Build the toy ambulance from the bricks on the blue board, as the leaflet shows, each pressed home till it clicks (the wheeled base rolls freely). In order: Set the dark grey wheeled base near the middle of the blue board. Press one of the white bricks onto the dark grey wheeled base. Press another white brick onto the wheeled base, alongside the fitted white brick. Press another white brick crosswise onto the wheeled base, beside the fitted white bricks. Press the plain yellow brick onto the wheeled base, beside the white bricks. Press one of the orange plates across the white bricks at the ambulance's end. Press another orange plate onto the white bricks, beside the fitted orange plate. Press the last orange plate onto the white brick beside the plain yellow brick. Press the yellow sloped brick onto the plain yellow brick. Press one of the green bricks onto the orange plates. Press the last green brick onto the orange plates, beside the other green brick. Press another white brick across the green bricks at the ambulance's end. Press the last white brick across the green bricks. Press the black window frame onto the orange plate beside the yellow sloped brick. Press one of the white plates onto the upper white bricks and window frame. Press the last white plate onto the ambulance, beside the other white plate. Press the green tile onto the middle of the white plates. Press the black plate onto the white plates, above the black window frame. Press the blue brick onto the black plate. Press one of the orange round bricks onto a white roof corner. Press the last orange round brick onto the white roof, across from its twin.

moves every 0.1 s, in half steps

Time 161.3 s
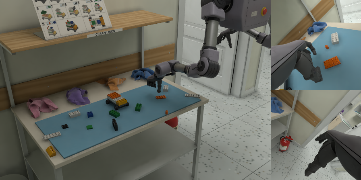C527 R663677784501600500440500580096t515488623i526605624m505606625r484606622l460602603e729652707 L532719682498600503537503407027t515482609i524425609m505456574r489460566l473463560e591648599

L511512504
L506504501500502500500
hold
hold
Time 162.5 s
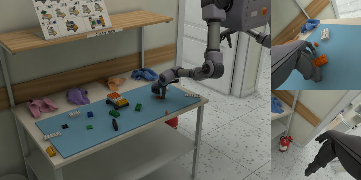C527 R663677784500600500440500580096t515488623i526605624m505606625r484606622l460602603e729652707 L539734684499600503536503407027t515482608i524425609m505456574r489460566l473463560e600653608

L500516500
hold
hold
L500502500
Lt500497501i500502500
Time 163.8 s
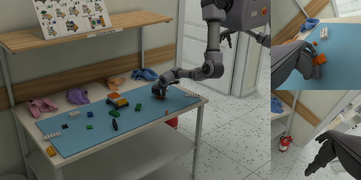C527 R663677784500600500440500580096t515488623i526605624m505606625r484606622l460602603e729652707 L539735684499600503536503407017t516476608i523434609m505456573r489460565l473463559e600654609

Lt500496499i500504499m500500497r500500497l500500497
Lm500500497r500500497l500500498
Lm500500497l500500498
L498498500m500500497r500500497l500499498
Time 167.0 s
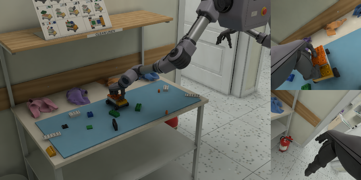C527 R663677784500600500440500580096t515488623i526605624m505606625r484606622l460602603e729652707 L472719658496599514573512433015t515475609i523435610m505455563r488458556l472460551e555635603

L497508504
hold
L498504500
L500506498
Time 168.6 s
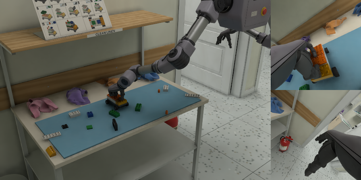C527 R663677784500600500440500580096t515488623i526605624m505606625r484606622l460602603e729652707 L471721658498599513573510433015t515475608i523434609m505455562r488458556l472460551e554636606

L498500498t499500500i500501500
L498498500t500501500i500499500
L498496500
L498486500t500502500i500498500
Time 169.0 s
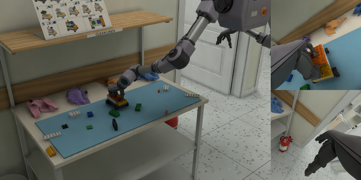C527 R663677784500600500440500580096t515488623i526605624m505606625r484606622l460602603e729652707 L471720658499599513573510433017t515476608i523433609m505455562r488458556l472460551e554636606

L500478500t500504500i500495500m500501505r500501504l500501503
L500482500m500501506r500502506l500501504
Li500496500m500500506r500502507l500501505
Lm500500506r500501505l500501505
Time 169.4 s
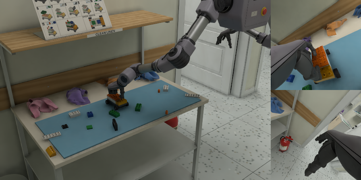C527 R663677784500600500440500580096t515488623i526605624m505606625r484606622l460602603e729652707 L471717658499599513573510433022t515479608i523428610m505456569r489460563l473461555e554634604

Lm500500505r500500504l500501504
Lt501498500i500502500m500501505l500501503
L502500500492498499500t501494500i500505500
L502500502486496498500t500491500i499509500
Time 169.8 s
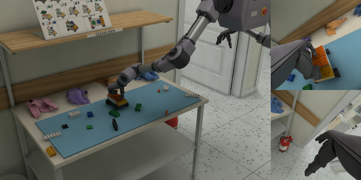C527 R663677784500600500440500580096t515488623i526605624m505606625r484606622l460602603e729652707 L471717658499599511574508433019t515477608i523430610m505457574r489460566l473462559e554635604

L503500505482494497500t500490500i499510500
L501500504482494499500i499511500
L500498502488496500500t500495500i499505500
Lt500496500i500504500
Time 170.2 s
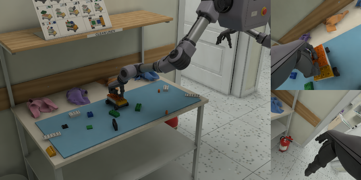C527 R663677784500600500440500580096t515488623i526605624m505606625r484606622l460602603e729652707 L471717658500600500576500435003t515467608i522442610m505457574r489459566l473462559e555637606

Lt500504500i500502499
Lt501498497i499509495m500500498r500500498l500500499
Lt500501500i500501500m500499500r500501500l500500501
L500502500t500496501m500500501
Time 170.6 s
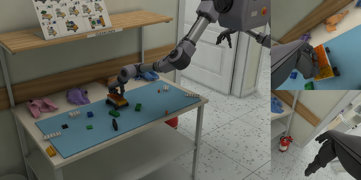C527 R663677784500600500440500580096t515488623i526605624m505606625r484606622l460602603e729652707 L471717658500600500576500435000t516466607i521447608m505456574r489460565l473463559e555637606

L500506500t500496500i500500501m500500501r500500501l500499500
L502510500t501489496i499508495m500500497r500499498l500500497
L502512500t500499500i500498500m500500499r500500501l500500499
L500514500i500495502r500500501l500500501
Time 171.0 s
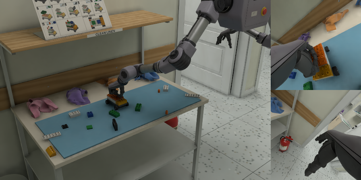C527 R663677784500600500440500580096t515488623i526605624m505606625r484606622l460602603e729652707 L471719658500600500576500435000t516461607i521447607m505456573r489460565l473462558e556638607

L502516498m500500502l500500502
L507518497498500498500
L513524494i500497502
L516528493t500502502i500497503
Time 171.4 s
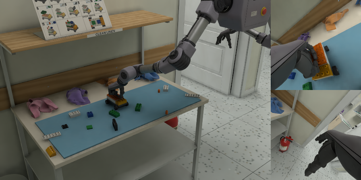C527 R663677784500600500440500580096t515488623i526605624m505606625r484606622l460602603e729652707 L471720658500600500576500435000t516462606i522445607m505456574r489460566l473462560e556639609

L518532491499498496500
L518532491t500498501i500501501m500500499r500500499l500500499
Lt501494499i500504499m500500497r500500497l500500497
L518528493t501490497i499507498
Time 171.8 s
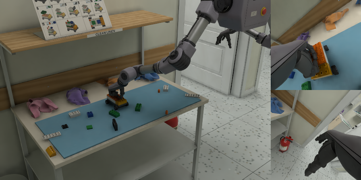C527 R662678784500600500440500580096t515488623i526605624m505606625r484606622l460602603e729652707 L472721658500600500576500435000t516459604i521448604m505456572r489460564l473462558e556639609

L511516496t502490497i500507498m500500497r500500497
L504504499498500500500t502493499i500505500m500500497r500500497l500500498
L500496502t501494499m500500497l500500498
L498490502500500502500t501496499i500504499m500500497r500500497l500500498
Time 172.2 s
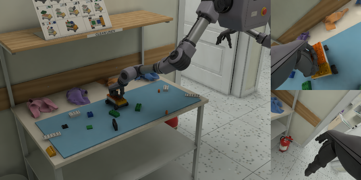C527 R663677784500600500440500580096t515488623i526605624m505606625r484606622l460602603e729652707 L472721658501600500576499435000t516458606i521448606m505456569r489460561l473462556e556639608

L498484502t500506503i500495503m500500505r500500505l500500504
L498482502
L500488502
L500496500
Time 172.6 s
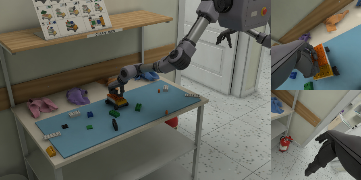C527 R663677784500600500440500580096t515488623i526605624m505606625r484606622l460602603e729652707 L471718658500600500576500436000t516463608i522444609m505456574r489460566l473462559e555638607

hold
L500498500
L500490502
L500480502
L500474500
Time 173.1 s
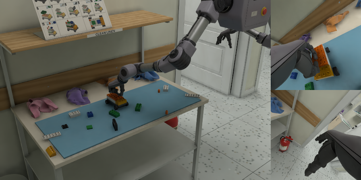C527 R663677784500600500440500580096t515488623i526605624m505606625r484606622l460602603e729652707 L471716659500600500576500435000t516463608i522443609m505456574r489460566l473462559e555637605

L500474498
hold
hold
hold
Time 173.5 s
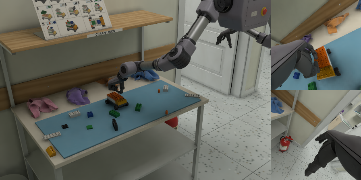C527 R663677784500600500440500580096t515488623i526605624m505606625r484606622l460602603e729652707 L471712658500600500576500435000t516464608i522443609m505456574r489460566l473462559e554634603

hold
L500500500
Lt500502502i500497504
Lt499510509i501486513
Lt499525516i502468517
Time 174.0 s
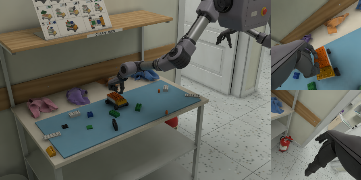C527 R663677784500600500440500580096t515488623i526605624m505606625r484606622l460602603e729652707 L471712658500600500576500435004t515466611i522439615m505456574r489460566l473462559e554634603

Lt500538513i503462511
Lt501534506i503468502
Lt501524499i502482497
Lt500512498i501493498
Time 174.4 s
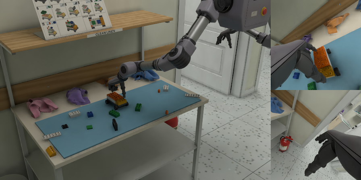C527 R663677784500600500440500580096t515488623i526605624m505606625r484606622l460602603e729652707 L471712658500600500576500435064t515506624i526397625m505456574r489460566l473462559e554634603

Lt500506499
hold
Lt500501500
Lt500499500i500503501
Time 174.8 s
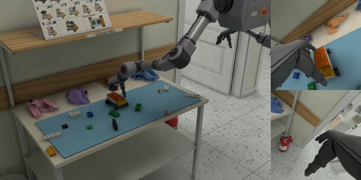C527 R663677784500600500440500580096t515488623i526605624m505606625r484606622l460602603e729652707 L471712658500600500576500435071t515512623i526396625m505456574r489460566l473462559e554634603

L503498496500504500500t500496501i499508501
L507498493500510500500t500493501i499508501
L511498486500516500500t500492501i500506500
L513500482500518500500t500491502i500505501r500500499
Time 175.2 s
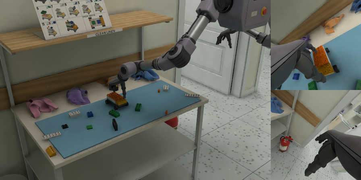C527 R663677784500600500440500580096t515488623i526605624m505606625r484606622l460602603e729652707 L473712657500600500571500430059t515504624i525405626m505456574r489460566l473462559e554632601

L513502484500518500500t500499500i500501500r500501500
L511504486500514500500t500499500i500502500r500501500
L505502493500508500500t500489501i499511501m500500498r500500499l500500499
L503500496t500501500i500499500m500501500l500500499
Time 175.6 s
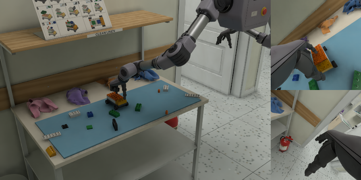C527 R663677784500600500440500580096t515488623i526605624m505606625r484606622l460602603e729652707 L475712654499600500565500424049t515497625i524412627m505456573r489460565l473462559e553629598

Lt499502499r500499500l500500501
Lm500500501r500500501l500500501
Lt500502499
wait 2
L502502500
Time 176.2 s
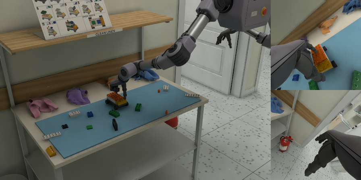C527 R663677784500600500440500580096t515488623i526605624m505606625r484606622l460602603e729652707 L475712654500600500565500424056t515502624i525406626m505456574r489460566l473462560e553629598

hold
hold
hold
B500501500
B499505500
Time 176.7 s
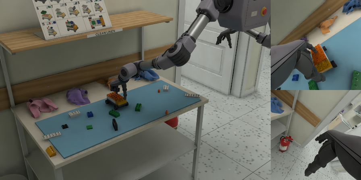C527 R663677784500600500440500580096t515488623i526605624m505606625r484606622l460602603e729652707 L475713654500600500565500424056t515502624i525405626m505456574r489460566l473462560e553629598

B497511500
B495520500
L498498498 B493528500
B491536500
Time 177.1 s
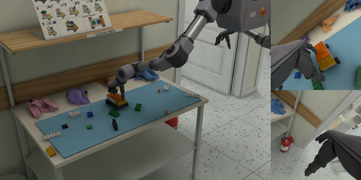C527 R660677780501600500440500580096t515488623i526605624m505606625r484606622l460602603e725652701 L472713650500600500565500424056t515502624i525405626m505456574r489460566l473462560e548629592

B489541500
B488548501
B486554501
B485560501
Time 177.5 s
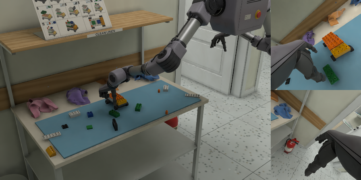C527 R646677763500600500439500580096t515488623i526605624m505606625r484606622l460602603e712652686 L459713633500600500565500424056t515502624i525405626m505456574r489460566l473462560e536629576

L496498497 B484563500
B483567500
B483570500
B482571501
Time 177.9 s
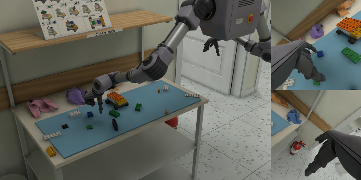C527 R629677741500600500439501580096t515488623i526605624m505606625r484606622l460602603e695652664 L441713611500600500565500424056t515502624i525405626m505456574r489460566l473462560e519629554

B482573501
B482573501
B481575500
B481573500
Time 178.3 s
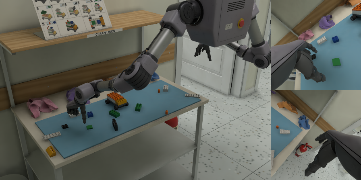C527 R612677720500600500439500579096t515488623i526605624m505606625r484606622l460602603e675652640 L424713590500600500565500424056t515502624i525405626m505456574r489460566l473462560e499629530

B482570500
B483568501
B484564501
B485560500
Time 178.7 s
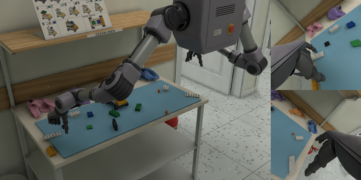C527 R593677697500600500439500579096t515488623i526605624m505606625r484606622l460602603e658652617 L405713566500600500565500424056t515502624i525405626m505456574r489460566l473462560e482629507

B487554500
B488548500
B489541501
B491534500
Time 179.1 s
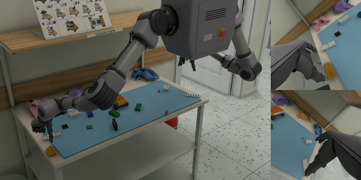C527 R579677679500600500439500579096t515488623i526605624m505606625r484606622l460602603e644652601 L391712548500600500565500424056t515502624i525405626m505456574r489460566l473462560e469629491

B493528500
B495521500
B497512500
hold
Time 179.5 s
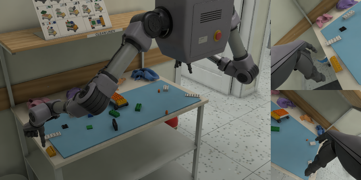C527 R572678670500600500439500579096t515488623i526605624m505606625r484606622l460602603e639652593 L384712539500600500565500424056t515502624i525405626m505456574r489460566l473462560e463629483

hold
hold
hold
hold
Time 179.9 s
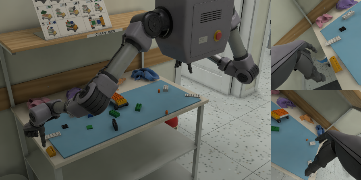C527 R572677670500600500439500579096t515488623i526605624m505606625r484606622l460602603e639652593 L385713540500600500565500424056t515502624i525405626m505456574r489460566l473462560e463629483

hold
L504502503
L518514511
L535528522
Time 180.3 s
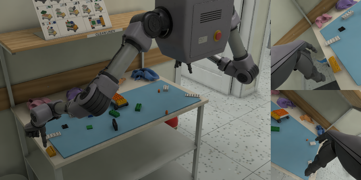C527 R572677670500600500439500579096t515488623i526605624m505606625r484606622l460602603e639652593 L386713540500600500565500424056t515502624i525405626m505456574r489460566l473462560e464630483

L542546526
L535554522
L524562514
L513558508
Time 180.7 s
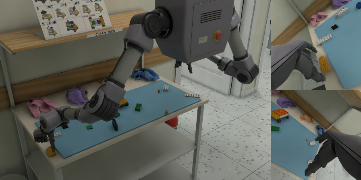C527 R572677670501600500439500579096t515488623i526605624m505606625r484606622l460602603e639652593 L393726545500600500565500424056t515502624i525405626m505456574r489460566l473462560e470639489

L506550503
L502536502
L500522500500498500500
L500508500
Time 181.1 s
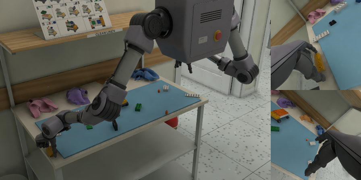C527 R572677670500600500439500579096t515488623i526605624m505606625r484606622l460602603e639652593 L394732545500600500566500425056t515502624i525405626m505456574r489460566l473462560e472644495

hold
hold
Lt500495500i500502499
L498500498t500492500i499506499
Lt500489500i499508500
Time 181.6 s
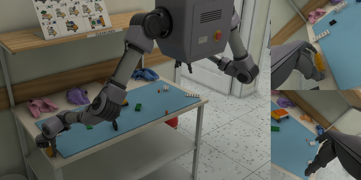C527 R572677670500600500439500579096t515488623i526605624m505606625r484606622l460602603e639652593 L394732545500600500566500425049t515497624i524410625m505456574r489460566l473462560e472644495

Lt500489500i499510500
Lt500489500i499510500
L500498500t500490500i499511500
L504486503500496500500t501488499i499512499m500500499r500500499l500500499
